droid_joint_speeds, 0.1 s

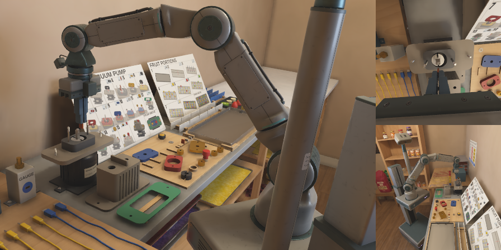R joints -40 34 13 73 -7 74 18, 459 434 209, 0 0 -100, 56 -83 0, 3. Torso joints 448. Base. Camera -482 594 563, 82 -44 -35, -44 -89 9

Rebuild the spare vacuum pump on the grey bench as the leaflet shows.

[0.01, 0.08, -0.01, 0.16, -0.02, -0.24, 0.00, 1.00, 0.000, 0.000, 0.000, 0.00]
